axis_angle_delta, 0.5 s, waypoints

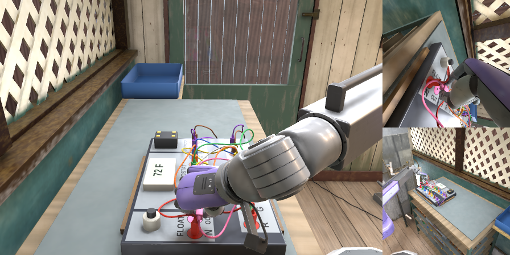R 763 364 91, -13 -56 -82, 97 -22 0, 0, tips 15 40 122, 16 63 122, 7 33 77, -8 28 68, -16 30 59. Base. Camera 790 829 467, -2 -92 -40, -100 2 0

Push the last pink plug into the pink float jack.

position: -0.5 -0.7 0.8; rotation: 0.89 -0.08 0.45 8.2; gripper: 0.1; thumb: 0.2 1.2 -0.5; index: 0.2 -1.1 -0.3; middle: 0.0 -0.1 -0.6; ring: 0.0 0.1 -0.3; little: 0.0 0.0 0.0
base: 0.0 0.0 0.0
